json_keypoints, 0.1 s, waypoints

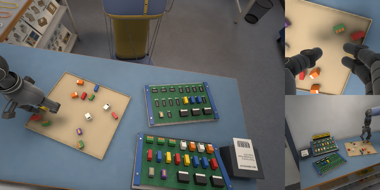R 752 -415 94, 1 0 -100, -29 -96 0, 39, tips 0 -31 177, 15 30 178, -15 30 178. Camera 986 -112 657, -42 13 -90, 12 99 9
{"arm": {"points": [751.6, -414.2, 214.4, 760.8, -386.6, 94.3, 743.8, -442.7, 94.4], "thumb": [0.0, -31.4, 176.8], "index": [15.2, 29.7, 178.2], "middle": [-15.2, 29.7, 177.8]}}

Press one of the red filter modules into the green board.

{"arm": {"points": [752.1, -472.8, 192.1, 757.7, -444.9, 71.9, 748.7, -503.1, 72.4], "thumb": [0.0, -31.9, 176.8], "index": [15.2, 29.6, 178.1], "middle": [-15.2, 29.8, 177.7]}}
